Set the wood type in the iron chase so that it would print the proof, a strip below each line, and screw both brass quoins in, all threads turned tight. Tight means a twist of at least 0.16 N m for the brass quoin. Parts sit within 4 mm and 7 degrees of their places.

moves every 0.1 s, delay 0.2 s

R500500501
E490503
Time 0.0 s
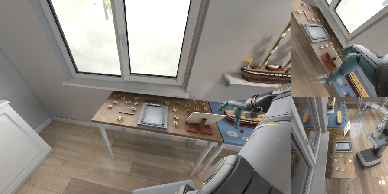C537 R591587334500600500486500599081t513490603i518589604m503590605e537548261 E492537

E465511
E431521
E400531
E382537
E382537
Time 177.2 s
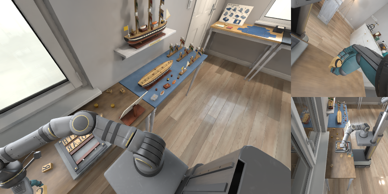C549 R392653254499600500553500415034t513516605i518562605m503563605e446594302 E452550

R544500570500489499500
R544500571500489499500e540487542
R544500571500490499500t501509498i500494499e541489538
R544500569500490500500e541490533
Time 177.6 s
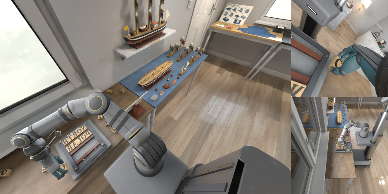C549 R406653276499600500563500422034t513516605i518562605m503563605e457587319 E452550

R541500564500490500500t501510498e538490526
R536500557500491499500t501511498i499493499m500496499e534492520
R527500544500493499500t501513498i499492499m500495499e525495514
R518500531500495499500
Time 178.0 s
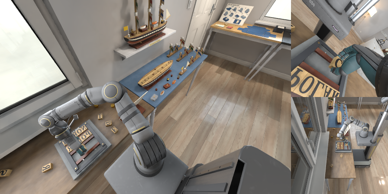C549 R420653298499600500571500430034t513516604i518562605m503563605e470584331 E452550

R510500517
Rt500512498
Rt500510498i500493499m500496499
Rt500509498i500494499
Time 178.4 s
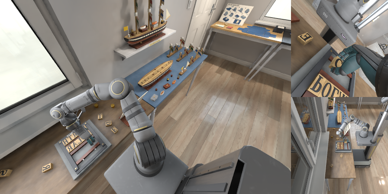C549 R426653308500600499575500433033t513517605i517562605m503563605e477582335 E452550

Rt500508498i500495499m500497499
Rt500508499
Rt500509499i500494499
Rt500512498i500493499m500496499
Rt501513498
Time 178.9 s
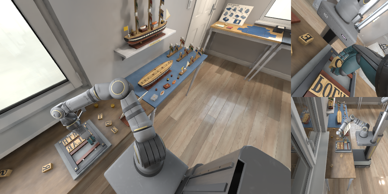C549 R426653308500600499575500434034t513516604i517562605m503563605e477582335 E452550

Rt501512498
hold
hold
R501509501t500510498i500494499
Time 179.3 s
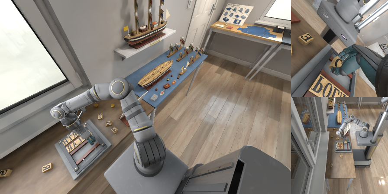C549 R426653308500600499575500434033t513516605i518562605m503563605e477582335 E452550

R501518503t500509498m501497499
R502523504
R502520504500501501500
R503514504t501511498i500493499m500496499
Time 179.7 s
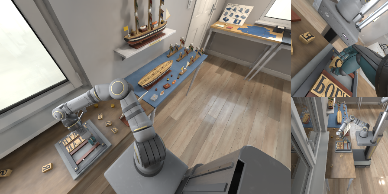C549 R426657309500600499575499434034t513516604i518562605m504563605e477583335 E452550

R503508503t501509499i500495499m500497500
Rt500503500i500498500m500499500
Rt500499500i500501500m500501500
Rt500499500i500502500m500502500
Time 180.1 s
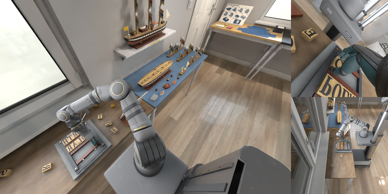C549 R426661310499600499574500433034t512516604i518562605m504563605e477586336 E452550

Rt500498500i500503500m500503500
Rt501498500i500503500m500503500
Rt501497500i500503500m500503500
Ri500504500m500503500
